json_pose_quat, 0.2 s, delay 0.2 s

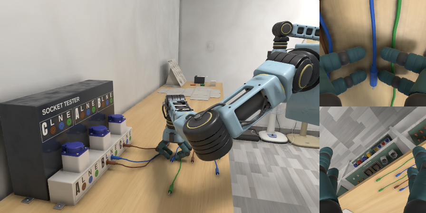R 345 -250 268, 0 0 -100, 0 100 0, 112, tips 19 -66 131, 19 66 131, -19 66 131, -19 -66 131. L 395 338 -8, 2 -1 -100, -80 -61 -1, 17, tips 19 16 109, 19 -17 109, -19 -16 108, -19 15 108. Base. Camera -222 856 416, 78 -57 -26, -59 -81 0
{"right": {"position": [0.345, -0.250, 0.268], "rotation": [0.001, 0.000, -1.000, 0.000], "gripper": 0.112, "thumb": [0.019, -0.066, 0.131], "index": [0.019, 0.066, 0.131], "middle": [-0.019, 0.066, 0.131], "ring": [-0.019, -0.066, 0.131]}, "left": {"position": [0.395, 0.338, -0.008], "rotation": [0.000, 0.896, -0.444, 0.009], "gripper": 0.017, "thumb": [0.019, 0.016, 0.109], "index": [0.019, -0.017, 0.109], "middle": [-0.019, -0.016, 0.108], "ring": [-0.019, 0.015, 0.108]}, "base": [0.000, 0.000, 0.000]}

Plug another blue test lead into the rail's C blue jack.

{"left": {"position": [0.394, 0.338, -0.011], "rotation": [0.002, 0.896, -0.444, 0.010], "gripper": 0.003, "thumb": [0.019, 0.008, 0.109], "index": [0.019, -0.009, 0.109], "middle": [-0.019, -0.010, 0.108], "ring": [-0.019, 0.009, 0.108]}}
